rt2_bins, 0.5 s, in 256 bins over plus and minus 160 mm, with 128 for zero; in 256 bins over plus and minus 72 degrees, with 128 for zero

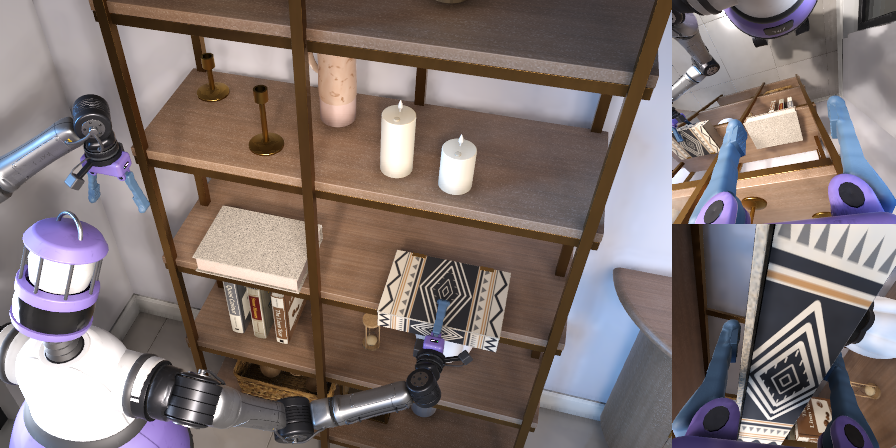R 522 -689 920, 100 -1 0, 0 -1 -100, 100. L 308 -17 1353, 0 0 -100, 0 100 0, 100. Camera -595 -778 2354, 67 22 -71, 29 -96 -2

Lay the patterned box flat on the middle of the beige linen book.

0 130 128 128 128 128 128 102 128 128 128 128 128 128 0
